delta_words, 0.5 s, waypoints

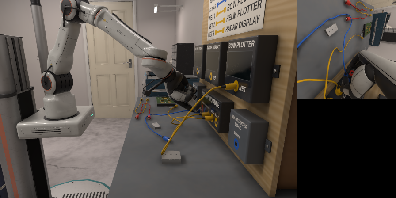R 205 238 759, 77 60 -23, 0 36 93, 2, tips 26 49 154, 26 81 157, 9 64 89, -15 61 79, -31 60 72. Base. Camera 1175, 0 23 97, 100 1 0

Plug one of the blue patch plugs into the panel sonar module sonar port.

R right 8 down 2 near 1 tipaway 0 close 2t501508497i502490495m500500500r499501499l501499500 B500500500
